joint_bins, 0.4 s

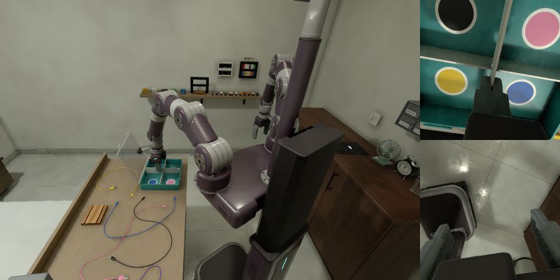R joints 38 24 30 102 0 25 -38, 343 -409 171, 0 0 -100, 0 -100 0, 94. L joints 3 56 23 74 0 28 -127, 513 210 56, 0 0 -100, -83 56 0, 1. Torso joints 793. Base. Camera -366 533 815, 67 -52 -53, -59 -81 4

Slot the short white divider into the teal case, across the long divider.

128 128 128 128 128 128 128 255 128 134 128 124 128 126 128 0 128 128 128 128
